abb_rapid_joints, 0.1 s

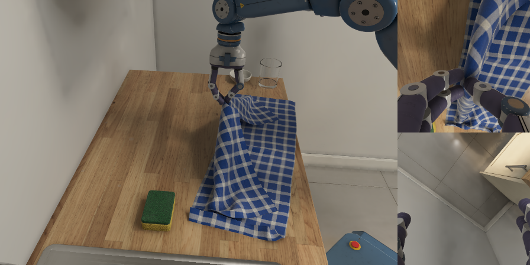R joints 112 4 4 3 -108 -91, 694 -256 227, -2 7 -100, 5 100 7, 126, tips 0 -75 146, 12 74 147, -12 74 147. L joints 148 29 75 -32 -74 38, 557 455 157, -8 9 -99, -73 -69 0, 0, tips 0 9 147, 12 -8 147, -12 -6 148. Torso joints 706. Camera -14 1048 646, 60 -53 -60, -65 -76 2
T_ROB_R: MoveAbsJ [111.7,4.3,3.9,2.7,-108.2,-90.6], vmax, fine, tool0;
T_ROB_R: g_MoveTo 126.1;
T_ROB_R: Set_thumb [0.0,-74.9,145.6];
T_ROB_R: Set_index [11.5,73.8,146.7];
T_ROB_R: Set_middle [-11.5,73.8,146.7];
T_ROB_L: MoveAbsJ [147.6,28.8,75.3,-31.6,-73.7,37.8], vmax, fine, tool0;
T_ROB_L: g_MoveTo 0.0;
T_ROB_L: Set_thumb [0.0,9.1,146.6];
T_ROB_L: Set_index [11.5,-7.7,147.3];
T_ROB_L: Set_middle [-11.5,-6.1,148.0];
Set_torso [705.7];

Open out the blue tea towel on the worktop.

T_ROB_R: MoveAbsJ [112.6,4.2,5.6,2.6,-107.4,-90.6], vmax, fine, tool0;
T_ROB_R: Set_index [11.5,73.6,146.8];
T_ROB_R: Set_middle [-11.5,73.6,146.8];
T_ROB_L: MoveAbsJ [140.2,28.8,62.9,-28.2,-73.0,31.8], vmax, fine, tool0;
T_ROB_L: Set_thumb [0.0,-3.7,140.7];
T_ROB_L: Set_index [11.5,1.8,143.5];
T_ROB_L: Set_middle [-11.5,4.4,143.2];
